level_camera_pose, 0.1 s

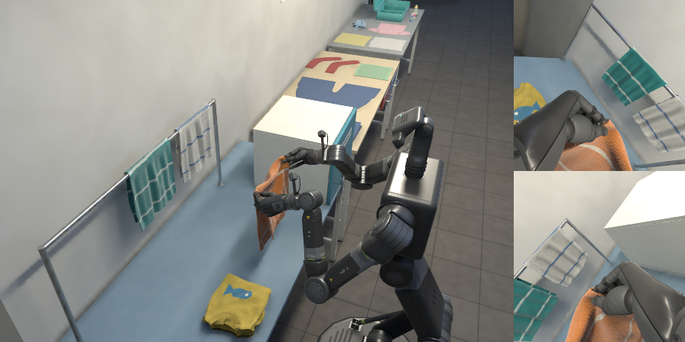R 100 1028 1524, -93 31 -19, -12 21 97, 0, tips 15 42 125, 21 53 126, 1 52 126, -12 47 122, -28 49 110. L -7 1029 1294, -43 31 85, 84 -21 51, 0, tips 15 -39 126, 21 -54 127, 2 -50 126, -13 -47 122, -28 -50 110. Base. Camera 1439, -1 58 82, 100 2 0
R525757631407531481488521597000t500500500i500500500m500500500r500500500l500500500 L498757573457531585584479551000t500500500i500500500m500500500r500500500l500500500 B500500500

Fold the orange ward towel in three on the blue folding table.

R529762634408533479487523596000t506545471i497471485m504486492 L502762575456533584582477552000t507450469i497529485m503514492
